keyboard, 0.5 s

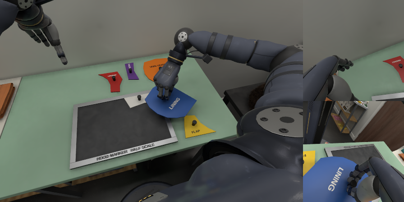R 64 477 376, 1 100 -6, -62 -4 -79, 6, tips 15 34 124, 23 54 124, 6 57 124, -10 43 56, -22 42 51. L -291 282 406, 0 100 0, 53 0 -85, 96, tips 15 12 123, 21 -106 124, 4 -106 125, -13 -107 122, -28 -104 102. Camera 562, 0 81 59, 100 0 0

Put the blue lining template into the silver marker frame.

R> a74 f5 s51 k2 e32 x6
